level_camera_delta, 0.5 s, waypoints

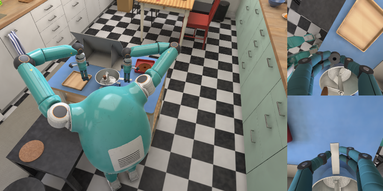R -86 944 970, -1 100 1, -13 0 -99, 17, tips 0 -18 145, 12 17 145, -12 17 146. L -377 895 929, 1 100 -1, -22 1 98, 20, tips 0 19 145, 12 -18 146, -12 -18 146. Base. Camera 1031, 2 76 65, 100 -3 0

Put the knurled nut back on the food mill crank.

R501499500500500500485t500512496i500490496m500492497 L550450530499415501485t500484494i500511496m500512495 B500500500
